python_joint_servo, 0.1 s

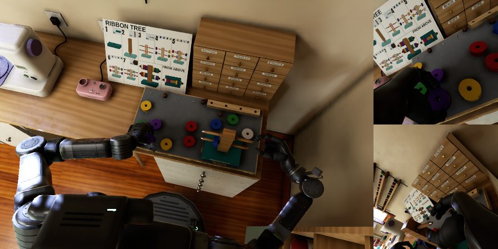R joints -1 27 34 97 107 -79 23, 395 -339 214, 7 100 -2, 99 -8 -7, 28, tips 15 25 125, 24 69 126, 7 68 125, -10 40 66, -21 39 59. L joints 49 41 -74 128 21 -85 84, 386 90 85, 0 -14 -99, -100 -4 0, 41, tips 15 -18 124, 24 -74 125, 6 -74 125, -9 -40 60, -21 -40 54. Torso joints 319. Base. Camera 77 -132 1059, 38 7 -92, 18 -98 0
right.servo_j([-0.017, 0.464, 0.596, 1.690, 1.868, -1.373, 0.394])
right.gripper.move(0.028)
right.move_thumb(0.015, 0.025, 0.125)
right.move_index(0.024, 0.069, 0.126)
right.move_middle(0.007, 0.068, 0.125)
right.move_ring(-0.010, 0.040, 0.066)
right.move_little(-0.021, 0.039, 0.059)
left.servo_j([0.848, 0.716, -1.297, 2.230, 0.366, -1.480, 1.471])
left.gripper.move(0.041)
left.move_thumb(0.015, -0.018, 0.124)
left.move_index(0.024, -0.074, 0.125)
left.move_middle(0.006, -0.074, 0.125)
left.move_ring(-0.009, -0.040, 0.060)
left.move_little(-0.021, -0.040, 0.054)
torso.move(0.319)
base.move(0.000, 0.000, 0.000)

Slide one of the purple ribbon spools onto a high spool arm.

right.move_thumb(0.015, 0.026, 0.125)
right.move_index(0.024, 0.068, 0.126)
right.move_middle(0.007, 0.069, 0.126)
left.servo_j([0.853, 0.787, -1.226, 2.281, 0.461, -1.348, 1.509])
left.gripper.move(0.027)
left.move_thumb(0.018, -0.047, 0.116)
left.move_index(0.022, -0.059, 0.122)
left.move_middle(0.006, -0.059, 0.120)
left.move_ring(-0.009, -0.040, 0.058)
left.move_little(-0.021, -0.040, 0.053)
